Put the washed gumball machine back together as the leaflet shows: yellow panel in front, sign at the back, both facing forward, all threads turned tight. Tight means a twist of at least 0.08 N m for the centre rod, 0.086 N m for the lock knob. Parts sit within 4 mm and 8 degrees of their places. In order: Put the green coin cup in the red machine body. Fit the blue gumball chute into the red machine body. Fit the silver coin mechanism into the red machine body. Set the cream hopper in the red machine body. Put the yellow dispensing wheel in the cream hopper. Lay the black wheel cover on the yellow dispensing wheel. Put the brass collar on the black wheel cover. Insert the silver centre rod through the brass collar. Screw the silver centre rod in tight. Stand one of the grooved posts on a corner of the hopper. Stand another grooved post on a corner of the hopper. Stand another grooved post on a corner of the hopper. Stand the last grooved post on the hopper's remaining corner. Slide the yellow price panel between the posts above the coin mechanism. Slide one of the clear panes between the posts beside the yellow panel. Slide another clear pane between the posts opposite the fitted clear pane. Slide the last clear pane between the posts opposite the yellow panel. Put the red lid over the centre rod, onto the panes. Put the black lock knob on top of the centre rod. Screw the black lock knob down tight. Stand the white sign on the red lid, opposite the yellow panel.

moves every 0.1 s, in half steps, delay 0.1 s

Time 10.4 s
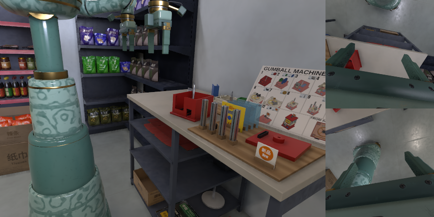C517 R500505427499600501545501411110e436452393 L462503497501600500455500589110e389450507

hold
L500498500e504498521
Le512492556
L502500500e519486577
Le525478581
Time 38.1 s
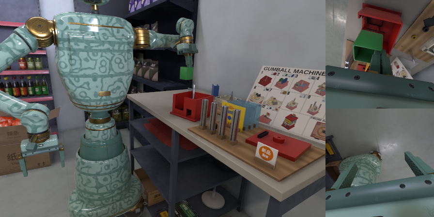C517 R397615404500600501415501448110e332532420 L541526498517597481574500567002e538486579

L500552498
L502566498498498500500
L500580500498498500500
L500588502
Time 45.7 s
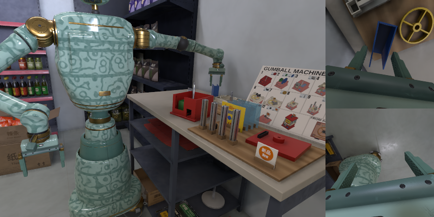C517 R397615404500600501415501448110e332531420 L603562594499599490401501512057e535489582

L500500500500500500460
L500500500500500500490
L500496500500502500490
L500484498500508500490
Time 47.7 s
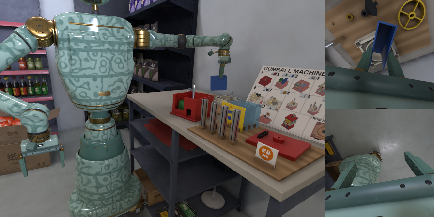C517 R397615404500600501415501448110e332532420 L598540550499600499523502597035e534486584

L476484431502570498500
L474484431502570498500
L472484430502570498500
L470486432502570496500
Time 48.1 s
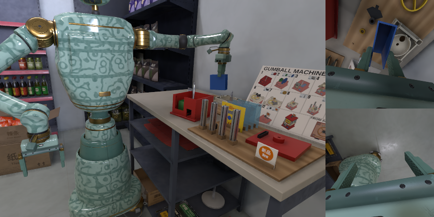C517 R397615404500600501415501448110e332532420 L593537534501600501569499572035e537487580

L465484434502570496500
L463484435502570498500
L461484437502570498500
L459484439502570498500
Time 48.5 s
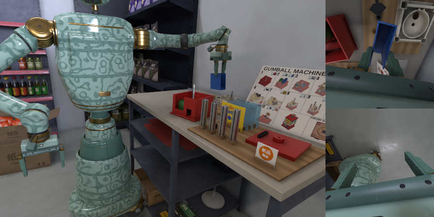C517 R397615404500600501415501448110e332532420 L586533520504600501596495528035e539486576

L457486439502570498500
L455486440504568498500
L450486442504570498500
L450486444502570498500
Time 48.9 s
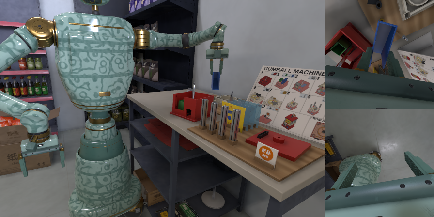C517 R397615404500600501415501448110e332532420 L577530507507600501597494476035e542486571

L448484444502568498500
L442482441504556500500e518490462
L437484438506540503500e520486450
L429486435506522503500e521480438
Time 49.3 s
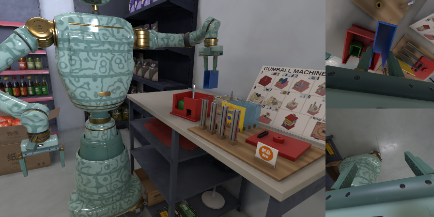C517 R397615404500600501415501448110e332532420 L565527494508600500575494434035e545485564

L423492433508508503500e519486426
L432510442508500501500e516490433
L445530455506498501500
L467538474504498502500
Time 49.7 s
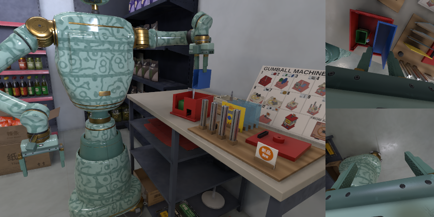C517 R397615404500600501415501448110e332532420 L550527481507600505568499426035e549482550

L485534490
L496520500500500500500
hold
L500500500
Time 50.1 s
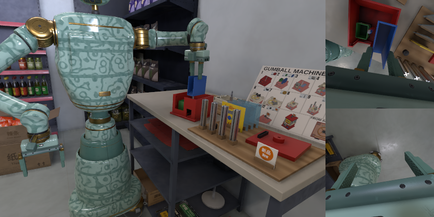C517 R397615404500600501415501448110e332532420 L546533477506600507568501427035e550483545

hold
L500502500
L504510500500500498500
L506526501500500496500
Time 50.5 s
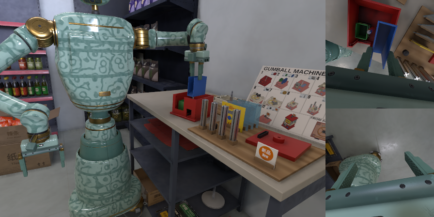C517 R397615404500600501415501448110e332532420 L546534477507600507568501427035e550483545

L502548498
L496566498
L496576498
L496574500
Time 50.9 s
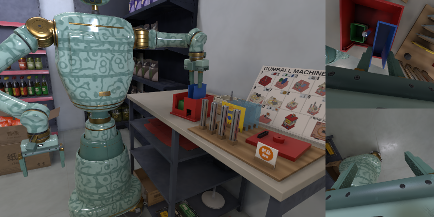C517 R397615404500600501415501448110e332532420 L547546477508599508568500427035e550487544

L498558500
L498538500
L498518500
hold
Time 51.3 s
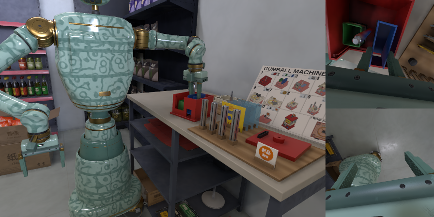C517 R397615404500600501415501448110e332532420 L547557477508599508568500427035e550491544

hold
hold
L498502500
L498508500502498502500
L498510500
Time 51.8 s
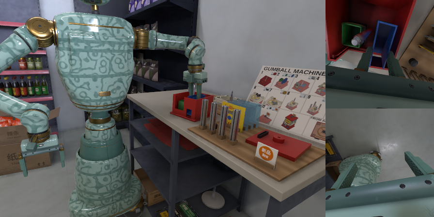C517 R397615404500600501415501448110e332532420 L547558477508599508568500427035e550492544

L500498500500500500500
L498498500
hold
hold
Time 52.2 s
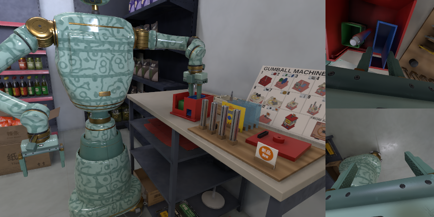C517 R397615404500600501415501448110e332532420 L547558477508599508569500427035e550492543

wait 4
L496496500
L498494500
hold
L500494500500500502500
hold
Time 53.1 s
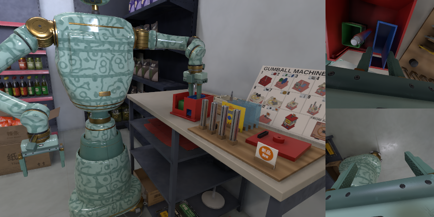C517 R397615404500600501415501448110e332532420 L547558477508599508569501427035e550492543

L500500500
L500506502
L498510502
L500498500
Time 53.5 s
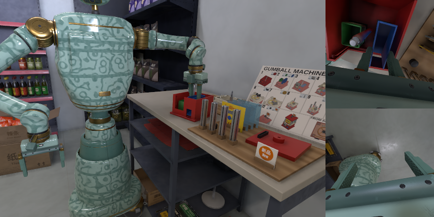C517 R397615404500600501415501448110e332532420 L547558477507599508569501427035e550492543

hold
hold
L498500502
hold
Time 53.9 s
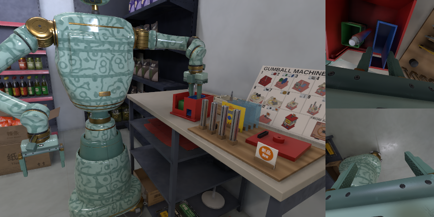C517 R397615404500600501415501448110e332532420 L547558477507599508569501427035e550492543

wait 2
L498500502
L498506502
L498510500
L498510500
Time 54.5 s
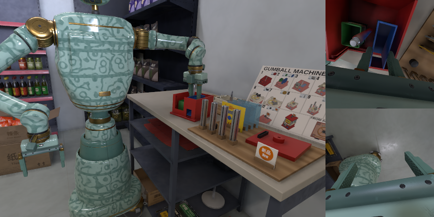C517 R397615404500600501415501448110e332532420 L546559477508599508569500427035e550492544

L498508500
hold
hold
L498500500500502500510
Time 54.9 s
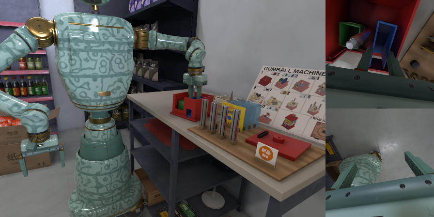C517 R397615404500600501415501448110e332532420 L547560477507599508569501427035e550493543

L498500500500502500506
hold
hold
L500498502
L500482502
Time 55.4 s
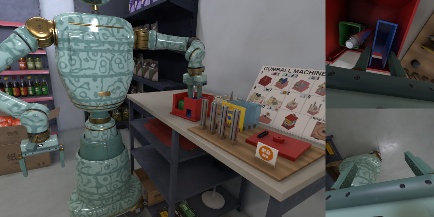C517 R397615404500600501415501448110e332532420 L546561477508599508568501427041e550493543

L500460500500498500500
L500436500500490500500
L500420502500482500500
L499408510500474500500
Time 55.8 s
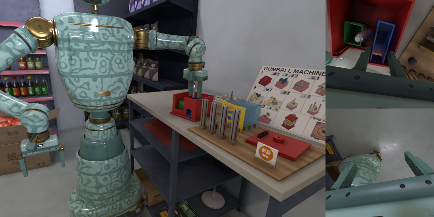C517 R397615404500600501415501448110e332532420 L546553477507599508570500429041e550490544

L501404522500468502500
L504426551498464502500
L507456579498462502500
L509488598498462502500
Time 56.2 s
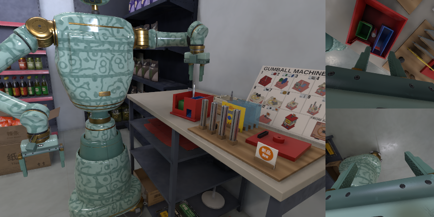C517 R397615404500600501415501448110e332532420 L547535482505600508584500446041e549484550

L508514602500462502500
L508528604500462502500
L508530604498462502500
L508530604498462502500
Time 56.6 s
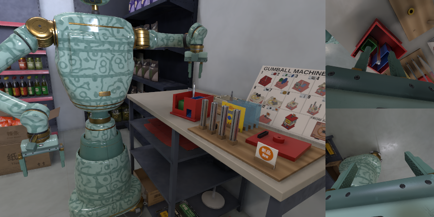C517 R397615404500600501415501448110e332532420 L548536503502600507596500471041e542486571

L508530604498464500500e436518587
L510530602498464500500e428520582
L509530600498462500500e425520574
L508530602500462500500e422518567
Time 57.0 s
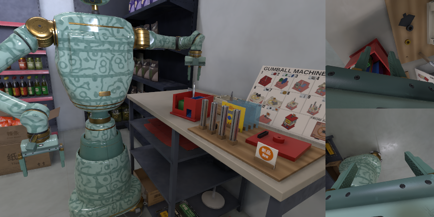C517 R397615404500600501415501448110e332532420 L550542524500600504600500498041e528490591

L508530602498464500500e419520559
L508530602498464500500e420516551
L509530600498464500500e425520540
L510526588498468498500e434520531
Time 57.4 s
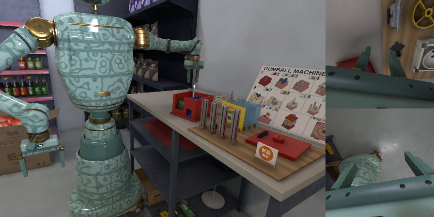C517 R397615404500600501415501448110e332532420 L552549546499600502597501525041e511494604

L507522575498472498500e445516522
L506516557500478500500e462514514
L503510541500486500500e475512507
L501506522500492500500e485506504
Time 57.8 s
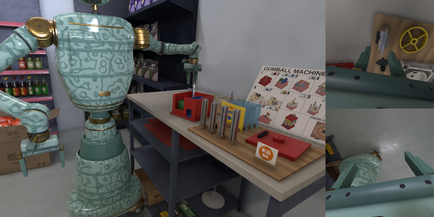C517 R397615404500600501415501448110e332532420 L554554562499600500589501545041e499498608

Le494498503
hold
hold
L500512500500500498479
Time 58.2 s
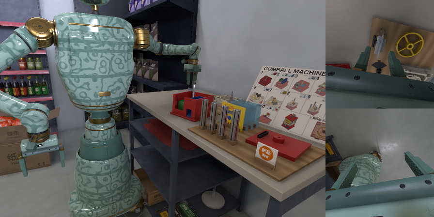C517 R397615404500600501415501448110e332532420 L554555565499600500588501548041e497498609

L500526500
L500534500
Re500498500 L500534500e496524496
L500528500
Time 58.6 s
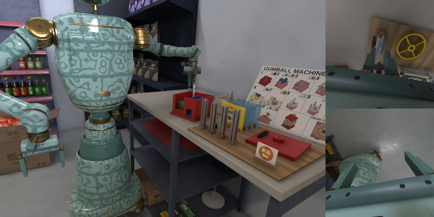C517 R397615404500600501415501448110e332532420 L554560565500600500588500548020e497500609

L500518500
L498508500
hold
L500500500
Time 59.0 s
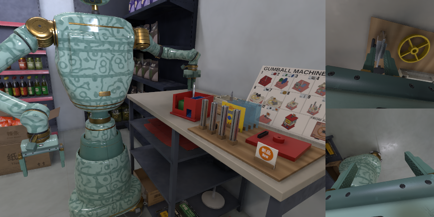C517 R397615404500600501415501448110e332532420 L554564565500600500588500548020e496503608

hold
L500500500500500500480
hold
hold
hold
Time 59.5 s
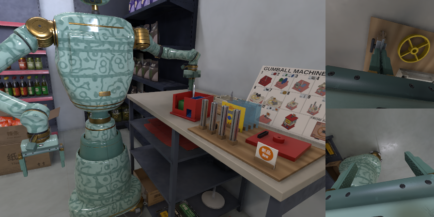C517 R397615404500600501415501448110e332532420 L554564565500600500588500548004e496503608

L498496500
L498478500
L498456500e504482504
L498434498500498500500e502470504
L497418492e507452505
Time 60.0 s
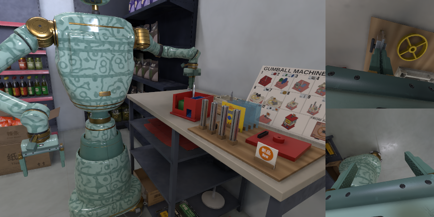C517 R397615404500600501415501448110e332532420 L554560565500600500588500548004e496501609

L491408475498494500500e512444503
L485410456498492500500e518444498
L480430431500492500500e535448490
L474456412500492500500e551458480
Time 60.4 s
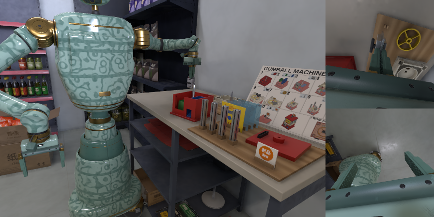C517 R397615404500600501415501448110e332532420 L552542560500600499586500552004e499491609

L469474400498492500500e557470474
L466486395496492500500e564478465
L466490395496492500500e572482456
L468490398498492500500e576486450
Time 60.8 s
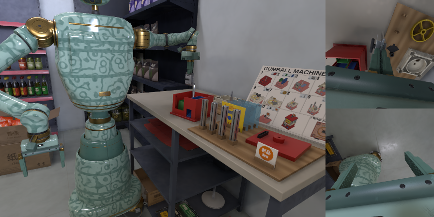C517 R397615404500600501415501448110e332532420 L546535540501600499582500557004e511483604

L468490396498492500500e584496435
L466490393498494500500
L466490395496494500500
L466492395496492500500
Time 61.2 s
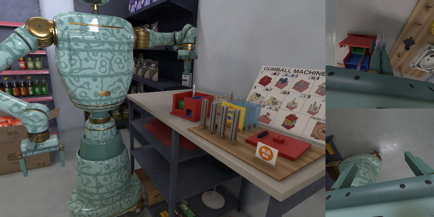C517 R397615404500600501415501448110e332531420 L539533518501600498579500561004e528482590

L468492396498492498500
L469492398498492498500
L470498408496492500500
L474506425496494500500
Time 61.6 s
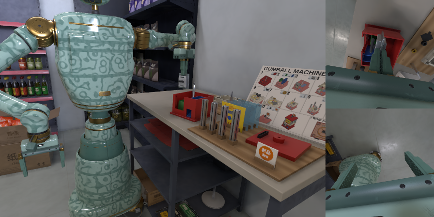C517 R397615404500600501415500448110e332532420 L532532496503600498576499566004e544486568

L484514450498496500500
L491520473
L497514490
hold
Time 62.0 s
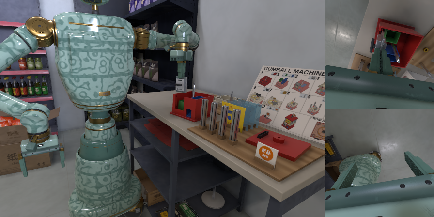C517 R397615404500600501415501448110e332532420 L529535484503600497573500568004e548490554

L500498502500498500500
hold
hold
hold
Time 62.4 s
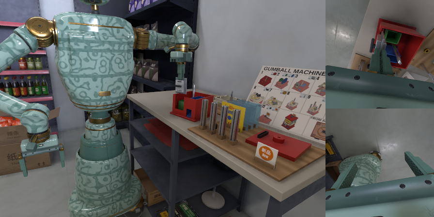C517 R397615404500600501415501448110e332532420 L529536484503600497573500569004e548490554

L500502500
L500506500
L500510500
L500510500
L500510502
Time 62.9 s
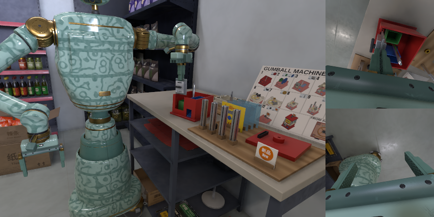C517 R397615404500600501415501448110e332532420 L529537483503600497573500568004e548491554

L498506500
L498502500
L498502500
L500502500
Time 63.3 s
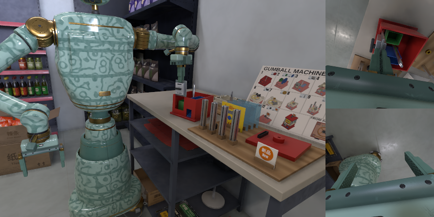C517 R397615404500600501415501448110e332532420 L529539483503600497573500569004e548491554

L498502502
hold
L498502502502500502500
L500504500504500504500
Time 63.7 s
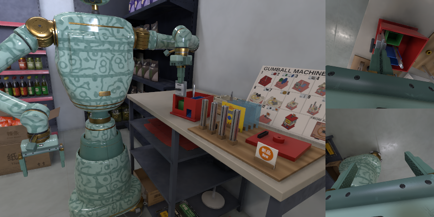C517 R397615404500600501415501448110e332532420 L528540483503600497573500569004e548491554

L502506498504500504500
L502506498504500504500
L502502498504500502500
hold
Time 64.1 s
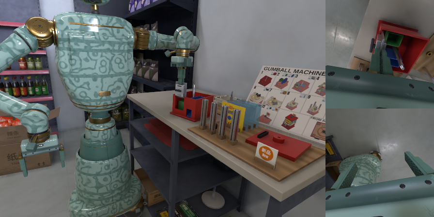C517 R397615404500600501415501448110e332532420 L529541483500600499573501569004e548492553

hold
hold
hold
L498518500
L498540500
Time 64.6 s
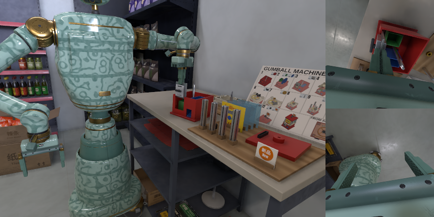C517 R397615404500600501415501448110e332532420 L529541483500600500573500568004e549492552

L500558500
L500564500
L498554502
L498536500
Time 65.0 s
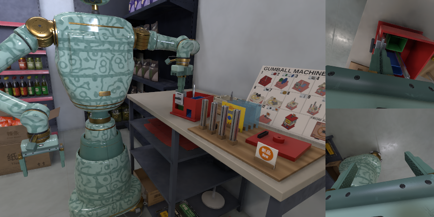C517 R397615404500600501415501448110e332532420 L529553483500600501573500569004e548496552

L498518500
hold
hold
hold
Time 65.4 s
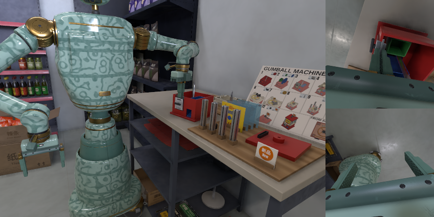C517 R397615404500600501415501448110e332532420 L529558483500600500573500569004e548498552

L498498500500500502510
hold
hold
hold
L500488502
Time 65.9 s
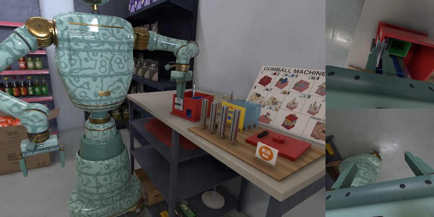C517 R397615404500600501415501448110e332532420 L529558483499600500573501569014e548498552

L500470502
L507452511500502498500
L517442526500504500500
L533450548500506500500
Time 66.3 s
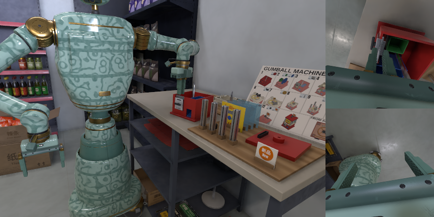C517 R397615404500600501415501448110e332532420 L529553484500600500573500568014e548495554

L550476572500508500500
L561500584500508500500
L563516586502508500500
L565522582502506500500e462468570
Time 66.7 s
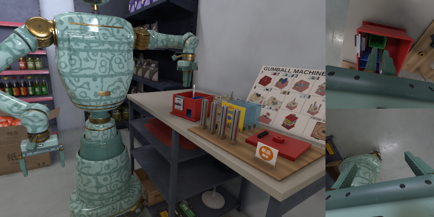C517 R397615404500600501415501448110e332532420 L539547497499600500577501564014e543488569

L569524580500506500500e461474562
L574522577500508498500e466482548
L576522573500508498500e474488535
L579522569500508500500
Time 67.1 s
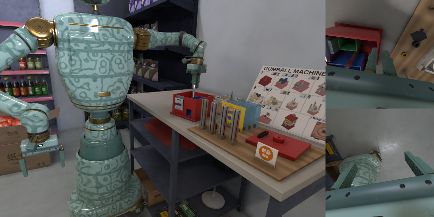C517 R397615404500600501415501448110e332532420 L554552514499600500580501560014e535482582

L583524564500508500500
L588524560500508498500
L590522555500508498500
L591522551500508498500
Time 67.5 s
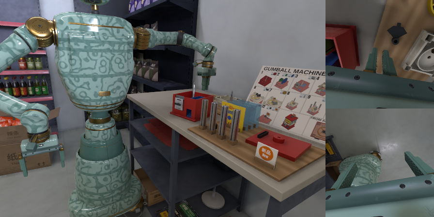C517 R397615404500600501415501448110e332532420 L571557528499600500583501556014e533481585

L593522547500508498500
L588522540500508498500
L577520533500506498500
L562514525500504498500
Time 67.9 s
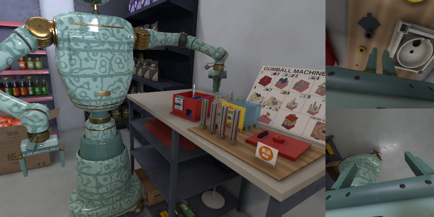C517 R397615404500600501415501448110e332531420 L591562539499600500586501551014e537484580

L544510517
L527506509500502498500
hold
L502500498
